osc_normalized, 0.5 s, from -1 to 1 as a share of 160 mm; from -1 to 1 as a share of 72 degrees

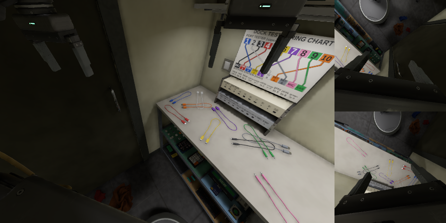R 449 -55 542, 0 0 -100, 0 100 0, 110. L 361 381 513, 0 0 -100, 0 100 0, 110. Base. Camera 125 25 656, 70 21 -68, 29 -96 0

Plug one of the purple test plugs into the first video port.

[0.000, 0.000, 0.000, 0.000, 0.000, 0.000, -1.00, 0.000, 0.000, 0.000, 0.000, 0.000, 0.000, -1.00, 0.644, 0.000, 0.000]
